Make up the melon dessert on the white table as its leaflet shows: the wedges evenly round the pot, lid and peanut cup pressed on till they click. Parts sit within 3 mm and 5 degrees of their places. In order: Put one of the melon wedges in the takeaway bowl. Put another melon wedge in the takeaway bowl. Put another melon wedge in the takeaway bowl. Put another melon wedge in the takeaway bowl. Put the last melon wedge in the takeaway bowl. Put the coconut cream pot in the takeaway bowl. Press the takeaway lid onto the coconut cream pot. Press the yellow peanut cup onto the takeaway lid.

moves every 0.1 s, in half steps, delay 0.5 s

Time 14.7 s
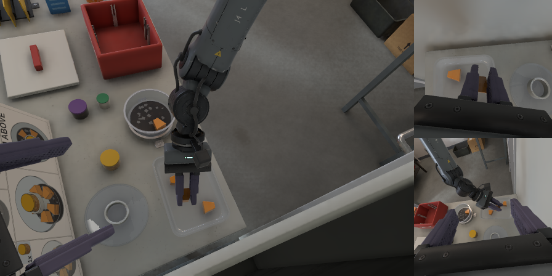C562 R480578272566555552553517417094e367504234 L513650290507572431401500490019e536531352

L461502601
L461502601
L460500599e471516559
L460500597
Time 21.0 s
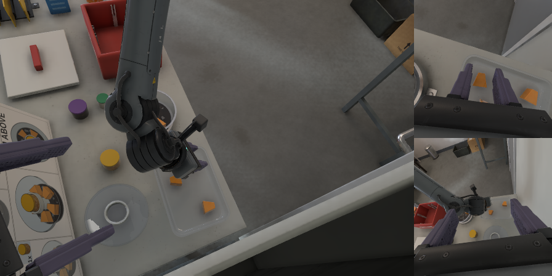C562 R480578272565555552553517417094e367504234 L521665318549582530551500414038e492555361

hold
L500500500500500500482
L500500500
hold
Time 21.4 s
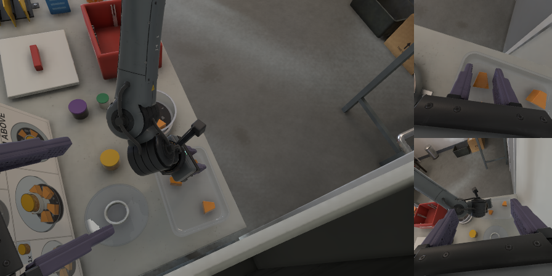C562 R480578272565555552553517417094e367504234 L521668318549582530551500414038e490555358

hold
hold
hold
hold
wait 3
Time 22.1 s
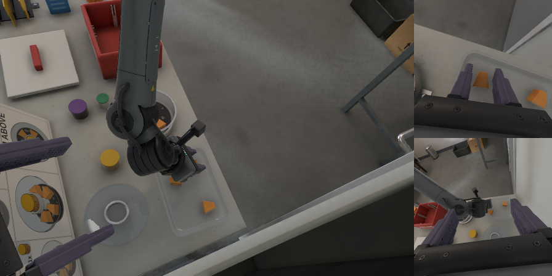C562 R480578272565555552553517417094e367504234 L521668318549582529551500414025e490555358

L502482500
L502462500
L498440502
L491424508500496498500
L472424522500488498500
L449438541500478500500
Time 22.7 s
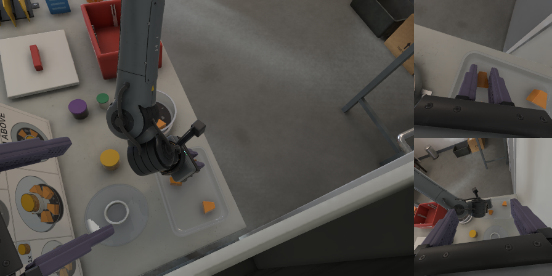C562 R480578272565555552553517417094e367504234 L521667318549582529551500414023e490555359

L427464555502470502500
L416488561502466500500
L412498562502464500500
L414500562502464500500
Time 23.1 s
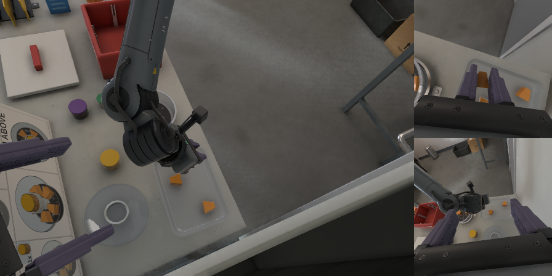C562 R480578272565555552553517417094e367504234 L518651320548582530554499416023e499553370

L422504558500468500500e460506514
L430510550500472500500e454508513
L453520532500480500500
L480526514
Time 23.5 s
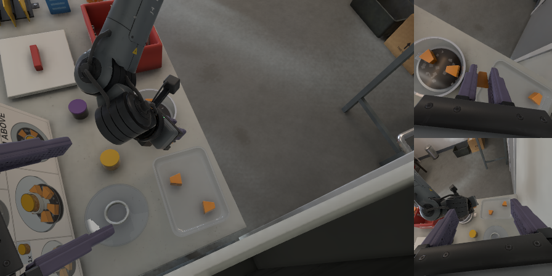C562 R480578272565555552553517417094e367504234 L501647333539582541573499432023e499552374

L495516505500498502500
hold
L500500500500500500500
hold
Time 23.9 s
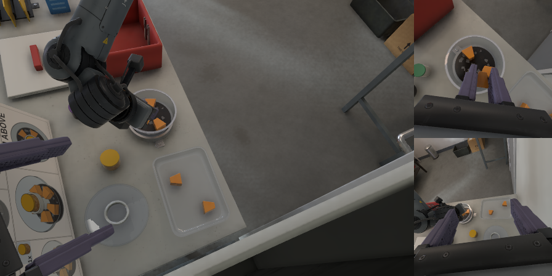C562 R480578272565555552553517417094e367504234 L487649343530582549585499448023e489554377

L500500498
hold
hold
L500516500
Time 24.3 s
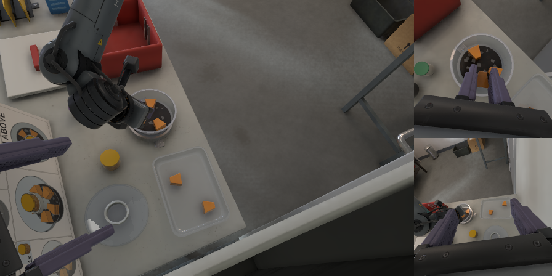C562 R480578272565555552553517417094e367504234 L486651344529582549586500449023e486554377

L502532500
L500540500
L500542500
L498534500
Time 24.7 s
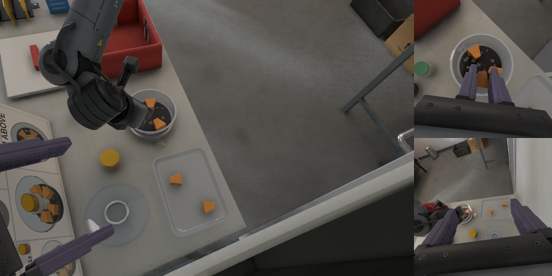C562 R480578272565555552553517417094e367504234 L486651344529582549586500449023e486554377

L498522500
L502510500
hold
hold
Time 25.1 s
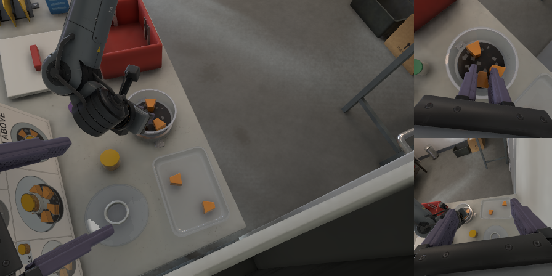C562 R480578272565555552553517417094e367504234 L486661344529582550586500449023e478555374

hold
L500500500500500500510
L500500500500500500505
hold
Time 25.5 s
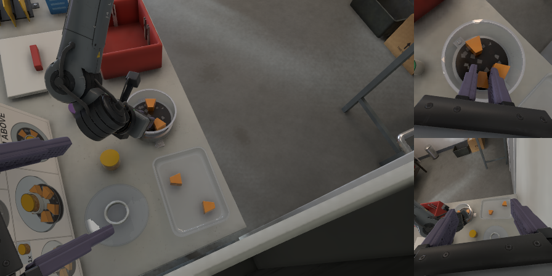C562 R480578272565555552553517417094e367504234 L486663344529582549586500449023e476555373

hold
hold
hold
hold
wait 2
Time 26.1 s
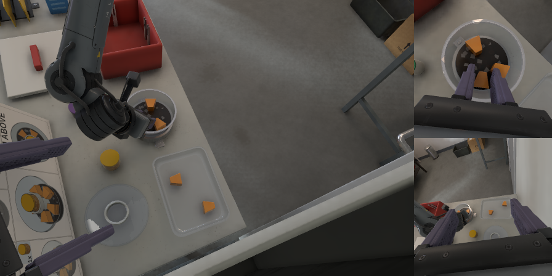C562 R480578272565555552553517417094e367504234 L486663344529582549586500449033e476555373

L500484500
L503464495
L519452482498508500500
L533452461496518503514
L550468443496526503500
L560490429496532503500
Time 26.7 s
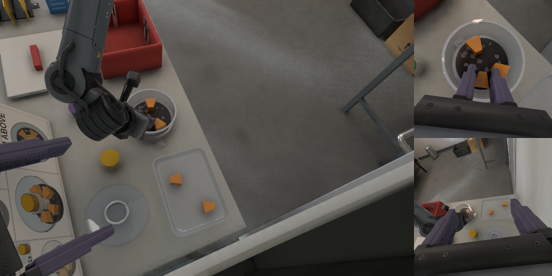C562 R480578272565555552553517417094e367504234 L486661343529582549586500449028e477555374

L565500424495534505500
L565500424495534507500
L565500424495534505500
L560500423493534505500e511500484
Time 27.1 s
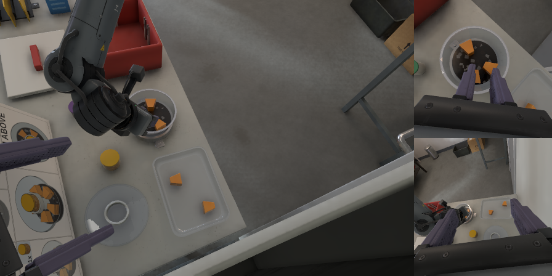C562 R480578272565555552553517417094e367504234 L491652338532583544581500441028e488554375

L560500423493536507500e507500484
L561500427495536507500
L563500425497534507500
L561502425497532507500
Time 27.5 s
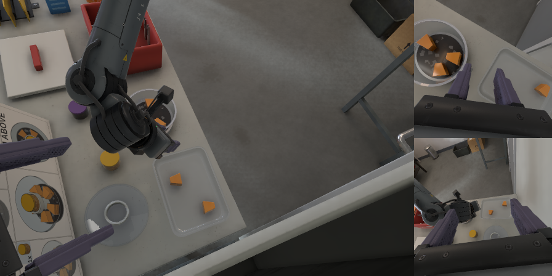C562 R480578272565555552553517417094e367504234 L505652321539586533563501423042e493554371

L554514430495530507500
L544526445497526507500
L526532466499518504500
L509532484
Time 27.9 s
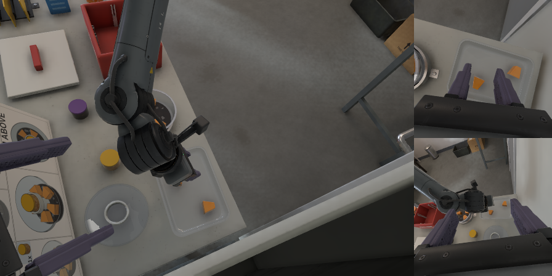C562 R480578272565555552553517417094e367504234 L519652305542589519540500409042e496554366

L500522498
hold
hold
hold
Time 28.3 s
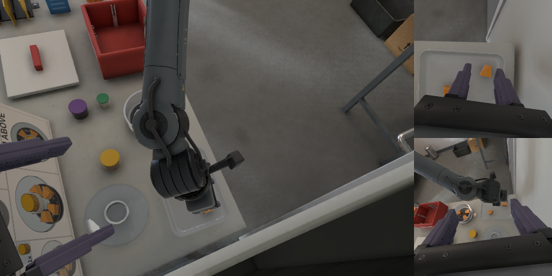C562 R480578272565555552553517417094e367504234 L530657290540591508519500402042e497554357

L502512500
L502524500
L500530500
L500532502
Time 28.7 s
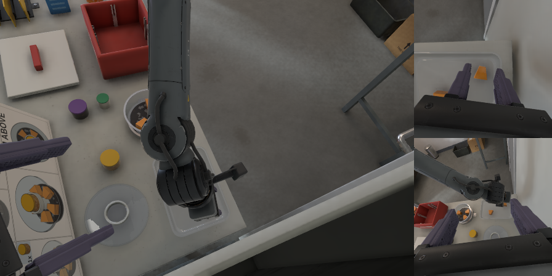C562 R480578272565555552553517417094e367504234 L530660290540591508519500402042e497554355

L500526500
L500518498
L500508500
L500502502
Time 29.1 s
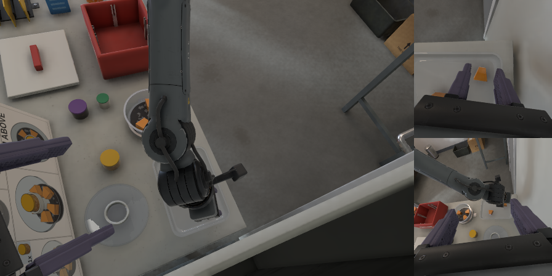C562 R480578272565555552553517417094e367504234 L531663290540591508519500402042e496553351

hold
L500500500500500500481
hold
hold
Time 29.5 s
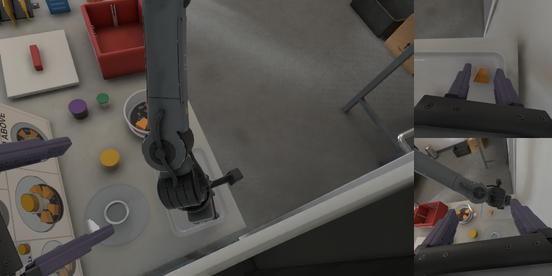C562 R480578272565555552553517417094e367504234 L531669290540591508519500402042e495553346

hold
hold
hold
hold
hold
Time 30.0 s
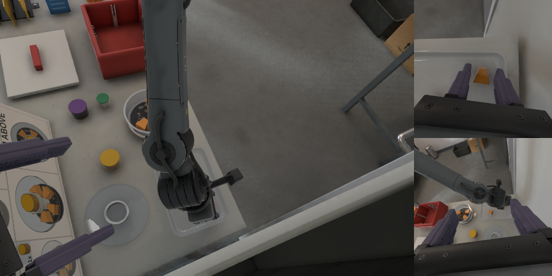C562 R480578272565555552553517417094e367504234 L531669290540591508519500402035e495553346

L500482500
L500462500
L501438504
L494420509500502500500e515502579
L477424531500506500500
L458440555500510500500
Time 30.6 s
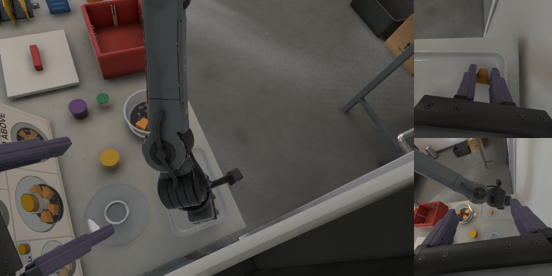C562 R480578272565555552553517417094e367504234 L530668290540591508519500402026e495553348

L444468570500514500500
L438490577502516500500
L434500580502516500500
L434502582500514500500
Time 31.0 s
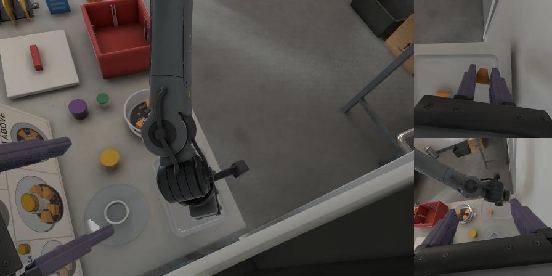C562 R480578272565555552553517417094e367504234 L528652293540591506517499401026e498553365

L436502582500514500500e512480551
L436502580500516500500e512480542
L436502578500516500500e515482534
L436500580500516500500e511484526
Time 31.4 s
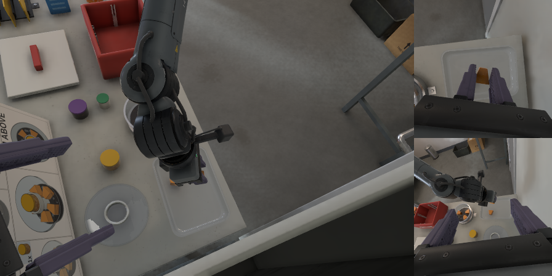C562 R480578272565555552553517417094e367504234 L515647309541591502506500400026e503550382

L434500580500516500500e504488522
L436502578500516500500e496492519
L441504575502514500500
L448508567502512500500
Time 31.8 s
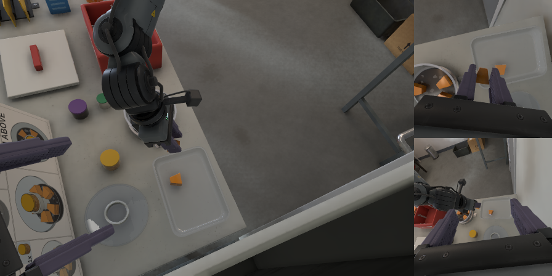C562 R480578272565555552553517417094e367504234 L502647325541591498495500400026e506545392

L463520542500508500500
L481528520500504500500
L493518505
hold
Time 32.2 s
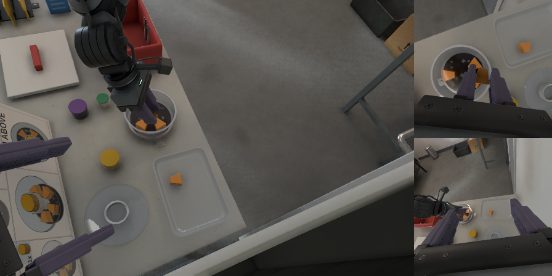C562 R480578272565555552553517417094e367504234 L487648344540591493482500402026e506543397

hold
hold
L502516500
L502532500
